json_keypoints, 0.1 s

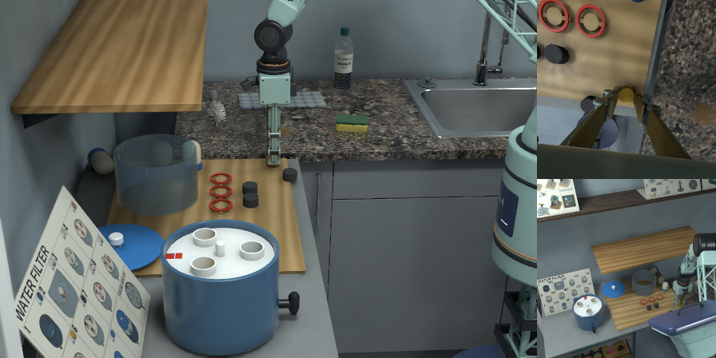R 715 -240 36, 0 0 -100, 0 -100 0, 37. Camera 837 1749 946, -5 -89 -45, -100 5 0
{"arm": {"points": [715.3, -239.8, 156.4, 714.8, -211.4, 36.4, 714.8, -268.8, 36.5]}}

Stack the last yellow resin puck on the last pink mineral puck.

{"arm": {"points": [715.1, -238.8, 165.4, 714.8, -217.9, 45.4, 714.8, -260.4, 45.5]}}
